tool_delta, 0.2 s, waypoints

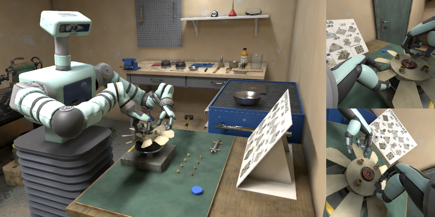R -94 444 983, 0 100 0, 97 0 -23, 1, tips 14 30 90, 15 48 92, 6 38 53. L -22 463 1073, -46 76 -45, -70 0 71, 20, tips 13 -16 105, 13 -62 106, 5 -36 61. Base. Camera 583, -1 32 95, 100 4 0

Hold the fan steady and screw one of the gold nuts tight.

R500501500500500449503t500497500i500502500m500500501 L500500500500500500499t500500500i500502500m500500500 B500500500
